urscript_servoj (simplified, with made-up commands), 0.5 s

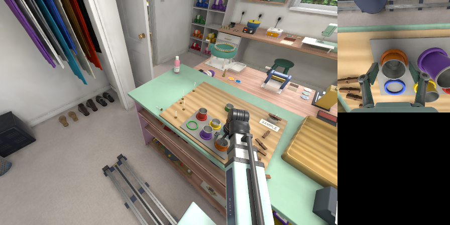R joints -31 96 32 32 0 -96 31, 499 265 53, 0 0 -100, 0 100 0, 75. Torso joints 690. Base. Camera 13 225 724, 49 47 -74, 69 -73 0
servoj([-0.5330, 1.6765, 0.032, 0.032, -0.0012, -1.6786, 0.5329])
rq_move(55)
set_torso([0.690])
set_base([0.000, 0.000, 0.0000])

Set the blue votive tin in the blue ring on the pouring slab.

servoj([-0.4929, 1.7478, 0.074, 0.074, -0.0012, -1.7499, 0.4927])
